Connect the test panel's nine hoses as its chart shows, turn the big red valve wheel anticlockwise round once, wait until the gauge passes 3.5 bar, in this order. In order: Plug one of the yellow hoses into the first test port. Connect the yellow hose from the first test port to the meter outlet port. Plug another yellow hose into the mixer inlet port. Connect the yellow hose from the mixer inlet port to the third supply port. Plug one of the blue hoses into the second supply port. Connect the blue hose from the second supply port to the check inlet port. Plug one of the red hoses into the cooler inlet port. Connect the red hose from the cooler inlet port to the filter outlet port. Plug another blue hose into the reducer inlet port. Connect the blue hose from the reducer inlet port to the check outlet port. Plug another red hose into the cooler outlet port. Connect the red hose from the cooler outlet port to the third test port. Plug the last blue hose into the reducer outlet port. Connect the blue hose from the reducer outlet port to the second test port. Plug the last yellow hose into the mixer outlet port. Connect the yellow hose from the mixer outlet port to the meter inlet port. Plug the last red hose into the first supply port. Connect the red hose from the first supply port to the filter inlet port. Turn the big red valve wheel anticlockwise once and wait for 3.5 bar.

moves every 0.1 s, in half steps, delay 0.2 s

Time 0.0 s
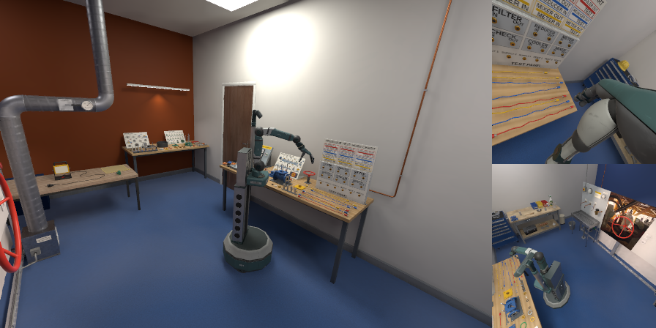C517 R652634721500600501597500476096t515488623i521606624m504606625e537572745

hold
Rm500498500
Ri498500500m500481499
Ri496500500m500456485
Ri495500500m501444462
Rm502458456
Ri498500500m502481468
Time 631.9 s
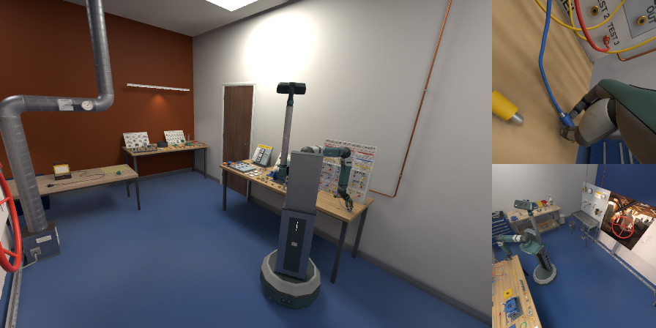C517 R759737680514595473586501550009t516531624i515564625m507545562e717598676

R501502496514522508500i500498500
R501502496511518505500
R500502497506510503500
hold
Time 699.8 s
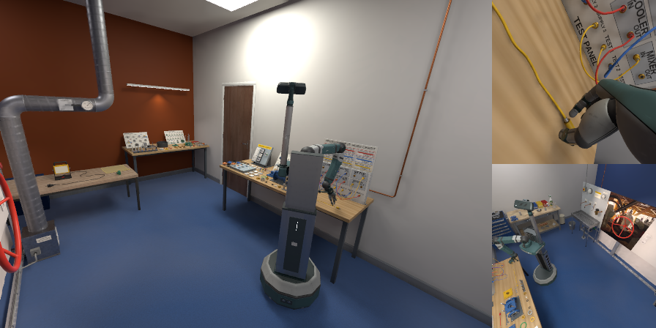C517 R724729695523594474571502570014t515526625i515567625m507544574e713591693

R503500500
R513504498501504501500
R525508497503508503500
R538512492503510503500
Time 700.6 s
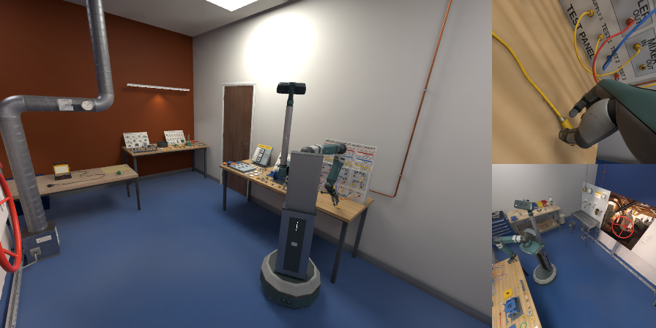C517 R732732694520595475576502565014t515526625i515567625m507544574e714593690

R503516500
R500510500
hold
hold
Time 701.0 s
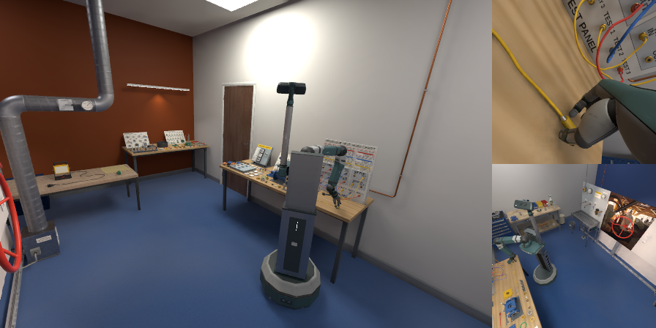C517 R735737694518595475577502563014t515526625i515567625m507544574e715597689

Rt500506500i500496500
hold
Rt500506500i500496500
Rt500505500i500495500
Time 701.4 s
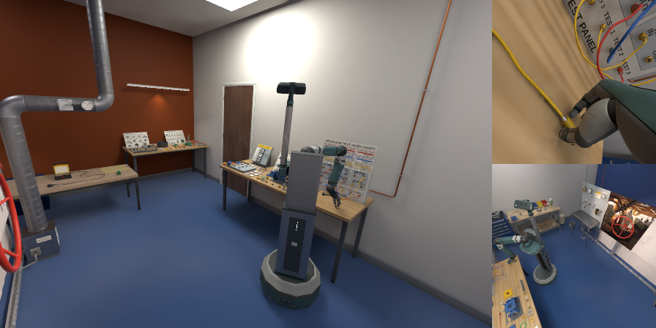C517 R735737694519595475577501563011t515529625i515566625m507544574e715597689

R499502499t500505500i501495500
Rt500505500i501494500
Rt500501500i501493500
Rt500507497i501491497m500500499
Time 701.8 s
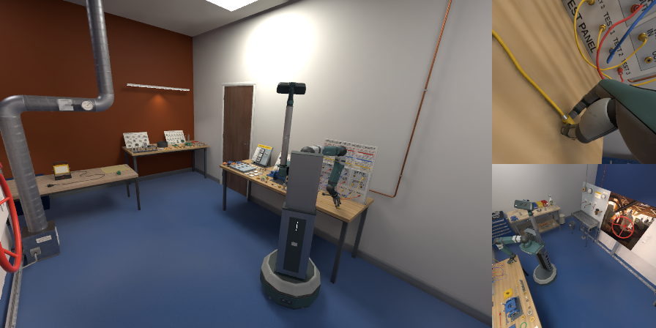C517 R735736694519595475577501563004t515535625i515563626m507544574e715597689

Rt502514495i503484494m500500497
Rt502521492i504479491
Rm500500497
Rm500500497
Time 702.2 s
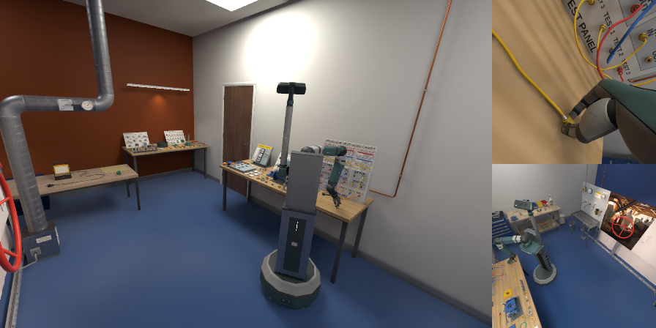C517 R735737694519595475577501563002t515536624i515561626m507544572e715597689

Rm500500497
Rm500500497
hold
Rm500500497
R499500499
R499498499
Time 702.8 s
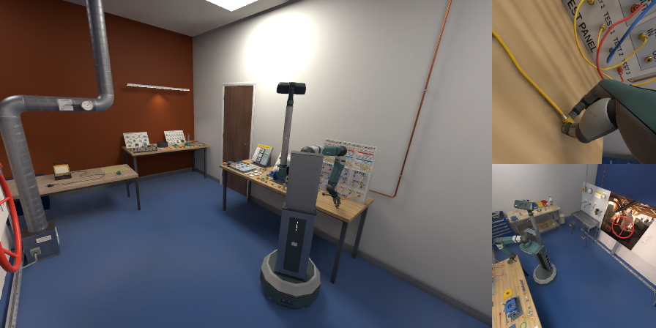C517 R735737694519595475577501563001t515536624i516561626m507544568e715597689

R500492500m500500497
R500480500t502514495i502486495
R500470500t502509497i501491497m500501498
R500464500m500501499
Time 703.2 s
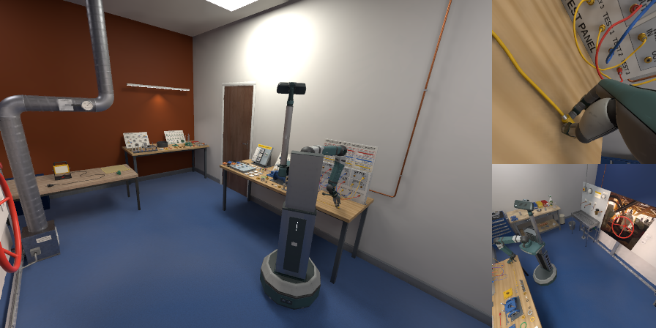C517 R735734694518595475577502563001t515536624i516561626m507544564e715595689

R500464500t501509497
R500478500
hold
R500500500
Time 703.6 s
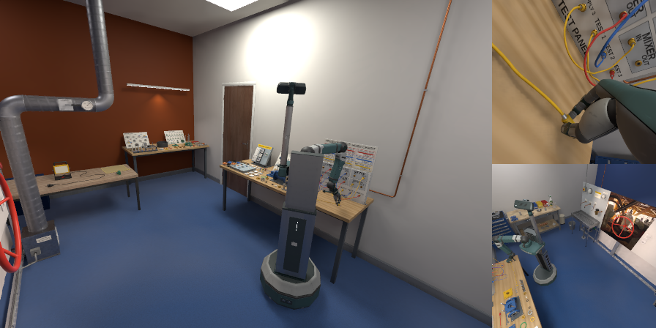C517 R735728694518595475577502563003t516535624i516561625m507545563e714588688

hold
hold
R503488497t501511497i501489497
R508474491497500500500t501512496
R511460486496500501500i502488496
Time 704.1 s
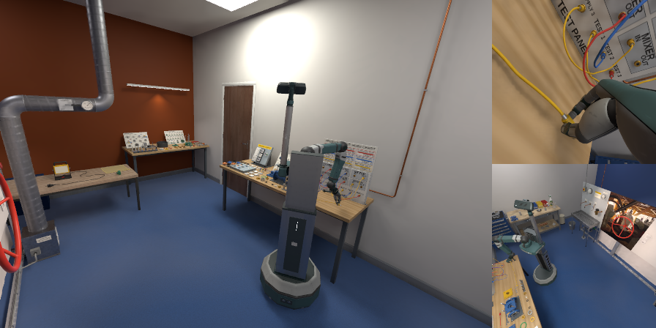C517 R735728694518595475577502563003t516535624i516561625m507545563e714587688

R517448480496500501500t501512496
R528438471493498502500
R538434461489498503500
R550440448485494505500
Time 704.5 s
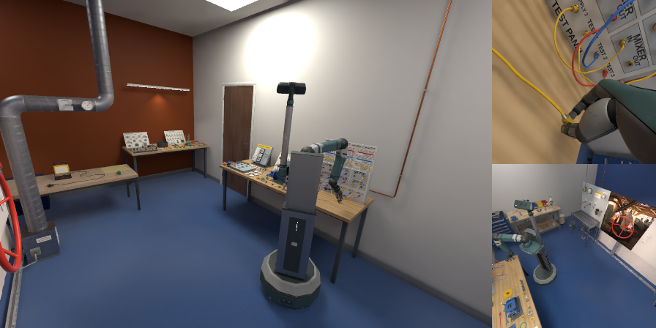C517 R738719691518594473577504563002t516536624i516561626m507545563e713579686

R558452440482492505500
R563462435480492506500
R565464435480490506500t501515495i502485495
R564464434480488506500t501517494i502483494
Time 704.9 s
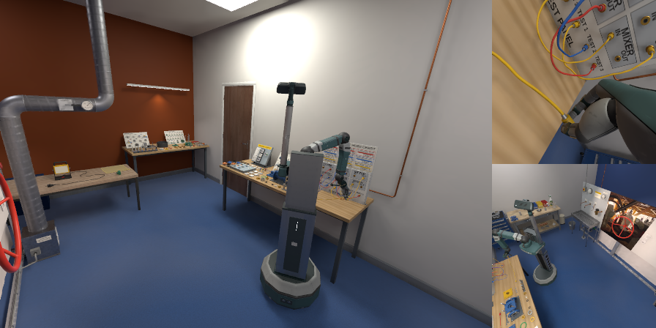C517 R748707681517591463575513565002t516536624i516561625m507545563e710566677

R565464432482488507500t502520493i503480493
R564464434483486509500t502522491i504478491
R561462442483482509500t502524490i504476490
R543466475480472509500t503525489i505475489
